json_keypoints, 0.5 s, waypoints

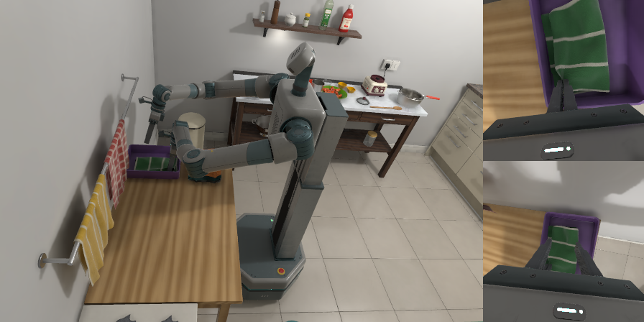R 742 -138 186, 28 21 -93, 5 -98 -21, 60. L 623 -70 46, 20 9 -98, 5 -100 -9, 4. Base. Camera 486 1224 1238, -14 -75 -65, -99 7 13
{"right": {"points": [708.1, -163.7, 298.3, 739.9, -99.0, 194.3, 744.3, -177.2, 177.8]}, "left": {"points": [599.1, -81.1, 162.8, 623.4, -81.6, 44.7, 622.2, -58.0, 46.7]}, "base": [0.0, 0.0, 0.000]}

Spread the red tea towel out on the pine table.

{"left": {"points": [597.9, -80.5, 168.6, 623.0, -92.4, 49.6, 620.7, -46.9, 53.4]}}
